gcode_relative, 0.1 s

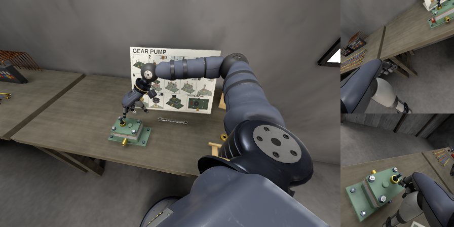R 514 -183 977, 0 0 -100, 38 93 0, 69, tips 15 -12 123, 15 101 125, 6 43 74, -10 40 66, -22 39 59. L 400 399 1094, 0 0 -100, -87 50 0, 96, tips 15 12 123, 21 -106 124, 4 -106 125, -13 -107 122, -28 -104 102. Base. Head -42 48. Camera 109 -53 1416, 50 -45 -74, -67 -74 0

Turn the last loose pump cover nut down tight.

T1 G91 G1 X-0.5 Y-0.7 Z-0.1 A0.0 B0.0 C-2.0 S60.9
T1 M100 (thumb) 0.1 8.1 1.2
T1 M100 (index) 0.0 -7.5 1.8
